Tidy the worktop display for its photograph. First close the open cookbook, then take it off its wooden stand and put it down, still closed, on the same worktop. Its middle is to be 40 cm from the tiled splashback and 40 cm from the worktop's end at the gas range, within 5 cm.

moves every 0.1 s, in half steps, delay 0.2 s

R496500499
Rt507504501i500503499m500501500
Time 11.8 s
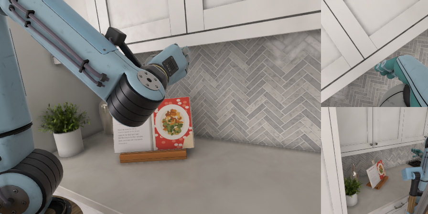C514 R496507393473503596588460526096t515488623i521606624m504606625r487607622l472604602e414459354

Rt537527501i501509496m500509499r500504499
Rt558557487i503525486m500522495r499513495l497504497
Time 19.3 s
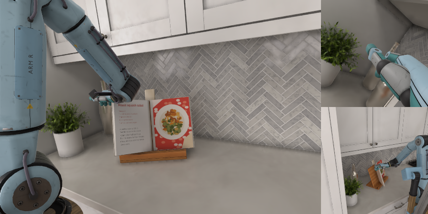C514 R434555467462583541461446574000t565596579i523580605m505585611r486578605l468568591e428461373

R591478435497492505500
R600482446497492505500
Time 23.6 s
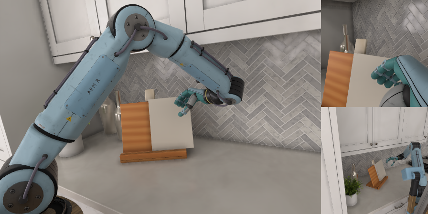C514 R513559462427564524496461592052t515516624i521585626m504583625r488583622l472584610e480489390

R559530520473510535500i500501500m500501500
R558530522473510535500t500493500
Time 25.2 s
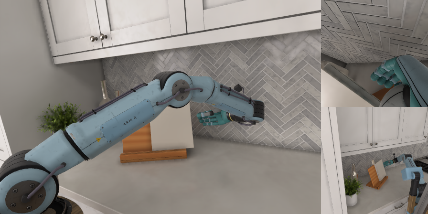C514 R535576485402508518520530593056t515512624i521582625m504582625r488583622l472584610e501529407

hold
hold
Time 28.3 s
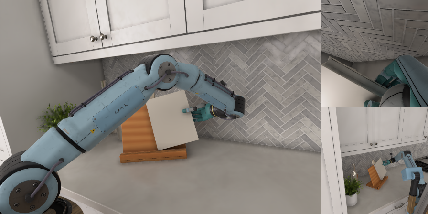C514 R520568492402505518519534592016t513530624i516561625m504561625r488561621l472562609e493516410

R505426476499502502500i504475489m500488495r500496499l499499500
R509436450
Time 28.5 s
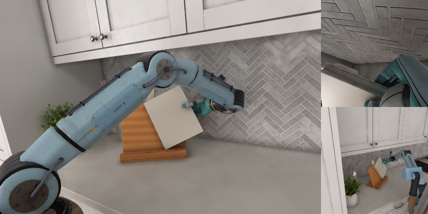C514 R520562493402505518519534592016t512530624i516561625m504561625r488561621l472561609e491514409

R510448431t510542478l499499500
R510462428i499478490l499498500
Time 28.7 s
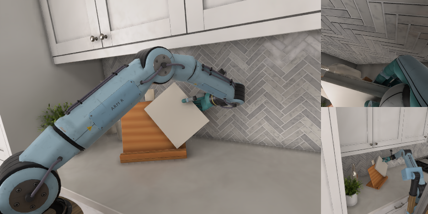C514 R520557491402506519519534592016t512530624i519560625m504561625r488561621l472561609e490511409

R506472440
R502482462
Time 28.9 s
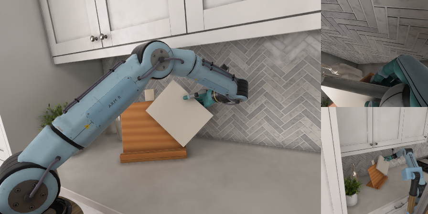C514 R522553485402506519520534592016t511530624i521560625m504561625r488562621l471562609e489507405

R498488482t512542478i502476489l501497500
hold
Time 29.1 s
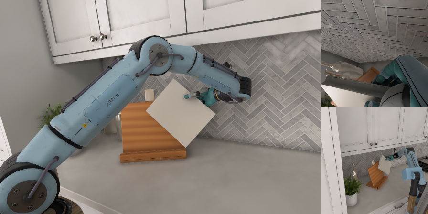C514 R523551481402505519520534592016t511530624i517560625m503561625r487561621l471561609e489504402

hold
R496496499499500504500i500477490l500496499
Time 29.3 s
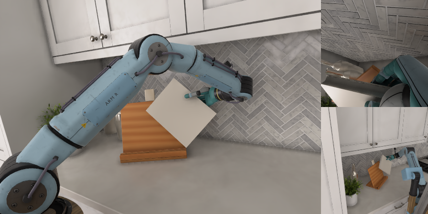C514 R523550479402505519520534592016t512530624i519560625m503561625r487561621l471561610e489503401

hold
hold
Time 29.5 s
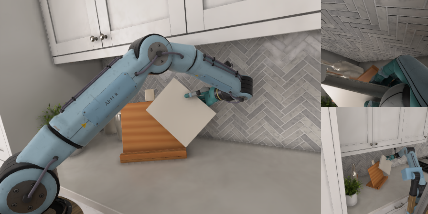C514 R523550479402505519520534592016t512530624i520560625m503560625r488561621l471561610e489503401

R497496498t513543477i504474488
hold
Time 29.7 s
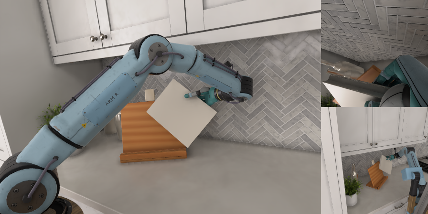C514 R523550479402504519520534592016t512530624i515560625m503560625r488560621l471559609e489503401

hold
Ri500477489m501489496l499498500
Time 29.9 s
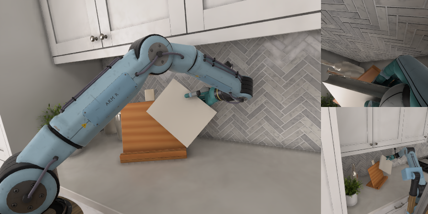C514 R523550479402504519519534592016t513530624i519560625m503560625r488560621l471559609e489503401

R497496498
hold
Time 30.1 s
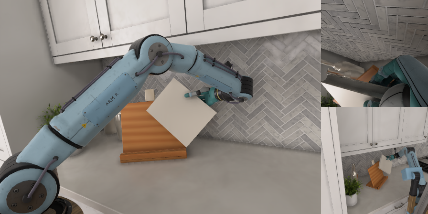C514 R523550479402504519519534592016t513529624i521560625m504560625r488560621l472559609e489503401

Rt512542477i504474488r500498500l499500500
hold
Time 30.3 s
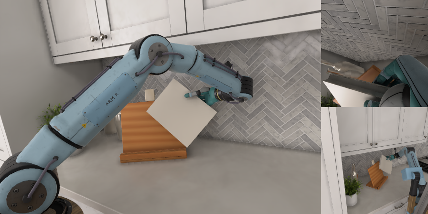C514 R523550479402504519519534592015t513530624i515561625m503560625r488560621l470558609e489503401

hold
R496502478494506501500i501475489r500496499l500499500
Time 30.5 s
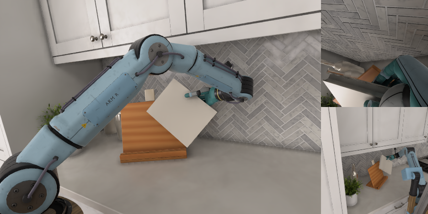C514 R523550479402504519519534592015t513530624i518561625m504560625r487560621l470558610e489503401

R498508454488514499500
R502514425482526497500
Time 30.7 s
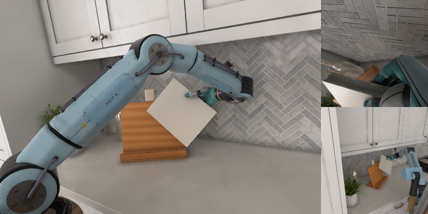C514 R523550479402504519519534592016t514530624i519561625m504560625r487560621l470559610e489504401

R502516408479532495500i499476489
R503520396476538495500
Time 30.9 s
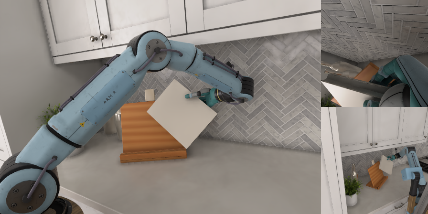C514 R523551475403506523524537590016t514530624i521561625m504560625r487560622l470559610e488501400

R501520392476538495500e454436455
R501518395475540497500l501498499e452442461
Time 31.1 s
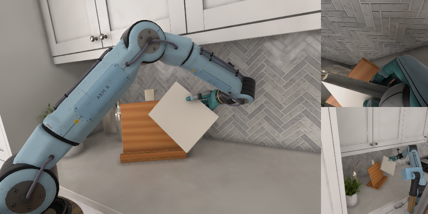C514 R524553468406509532533541585016t514530624i520561625m504561625r487560622l470559610e485496396

R498516403473540496500
R498512410473540496500
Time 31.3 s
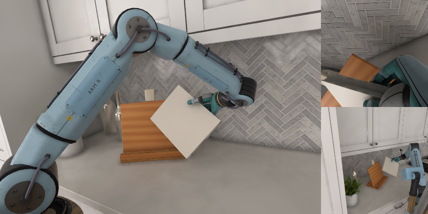C514 R524555459410513542543546578016t514530624i520561625m504561625r487560622l470559610e481489391

R499508416473540496500
R498506420475540494500
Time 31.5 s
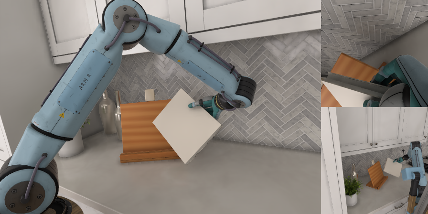C514 R525557452416517552552551568016t514530624i520561625m504561625r487560622l471559609e476484388

R497504424475540494500
R497502429473540496500
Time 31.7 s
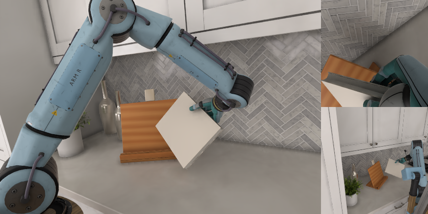C514 R525558445423523560561554558016t514530624i520561625m504561625r487560622l471559609e470479385

R497502432475540497500
R498500434475540497500
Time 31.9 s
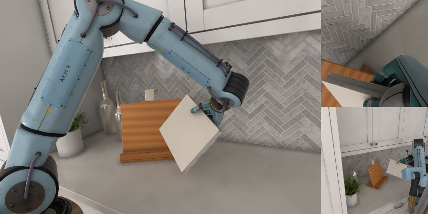C514 R526559440431529566568556547016t514530624i520561625m504561625r487560622l471559609e465475382

R496500436476538495500
R495498438473538496500t511542477l502497499
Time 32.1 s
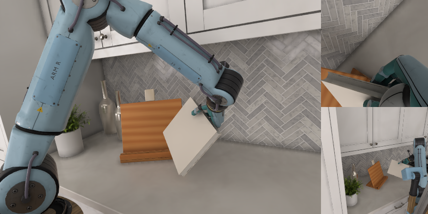C514 R526560434439534572574558534016t514530624i520561625m504561625r487560622l471559609e459472379

R495498438473540496500
R496496440473540496500
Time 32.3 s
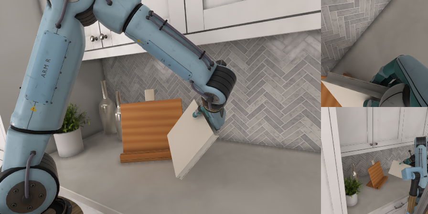C514 R526560429448540576578559522016t514530624i520561625m504561625r487560622l471559609e454469377

R495496442475540494500
R496498443475540497500
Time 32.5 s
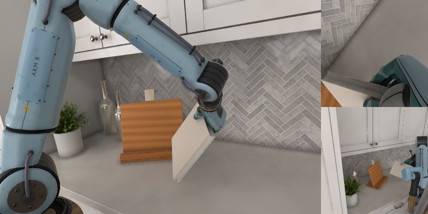C514 R527561424458547578580559508016t514530624i520561625m504561625r487560622l471559609e448466374

R496498443475540497500
R496500443474540499500
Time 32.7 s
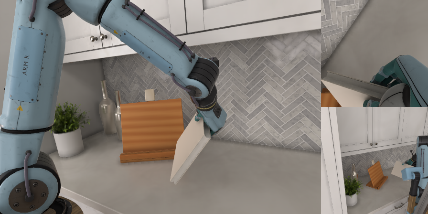C514 R527561420468553579582557495016t514530624i520561625m504561625r487561622l472559609e442464371

R498502444472538497500
R500510446470536501500
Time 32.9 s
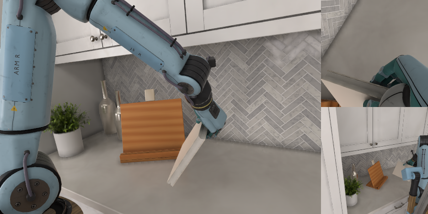C514 R527562415478559578581556481016t514530624i520561625m504561625r487561622l472559609e437462369

R505520452469532502500
R512536467470518511500
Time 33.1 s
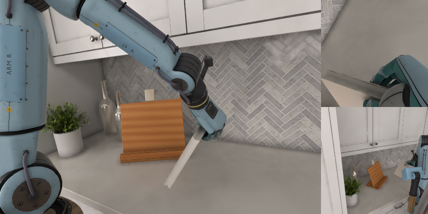C514 R528562410487565575579553468016t515530624i520561625m504561625r487560622l472559609e432461367

R519552484472502519500l501499500
R526562499475488529500
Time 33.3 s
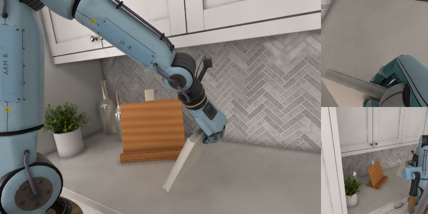C514 R528565406493571570575550457016t515530624i520561625m504561626r487560622l472559609e430461366

R530564502477480535500
R537558500482478539500
